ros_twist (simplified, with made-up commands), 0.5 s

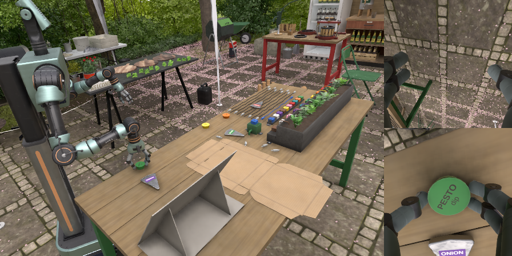R 370 -329 28, 1 0 -100, 99 15 1, 48, tips 0 -32 146, 12 33 147, -12 32 147. L 431 297 147, 30 -15 -94, -36 89 -26, 100, tips 0 60 146, 12 -57 147, -12 -57 147. Base. Camera 261 -1477 832, 30 82 -48, 92 -38 -8

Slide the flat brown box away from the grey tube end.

right_twist: {linear: {x: 0.029, y: 0.059, z: 0.117}, angular: {x: 0.11, y: -0.13, z: 0.19}}
right_gripper: {position: 0.058}
right_thumb: {thumb_x: 0.000, thumb_y: -0.008, thumb_z: 0.000}
right_index: {index_x: 0.000, index_y: 0.006, index_z: 0.000}
right_middle: {middle_x: 0.000, middle_y: 0.006, middle_z: 0.000}
left_twist: {linear: {x: -0.038, y: -0.109, z: -0.041}, angular: {x: -0.32, y: 0.19, z: 0.08}}
left_gripper: {position: 0.068}
left_thumb: {thumb_x: 0.000, thumb_y: -0.022, thumb_z: 0.000}
left_index: {index_x: 0.000, index_y: 0.035, index_z: -0.001}
left_middle: {middle_x: 0.000, middle_y: 0.035, middle_z: -0.001}
cmd_vel: {linear: {x: 0.000, y: 0.000}, angular: {z: 0.000}}
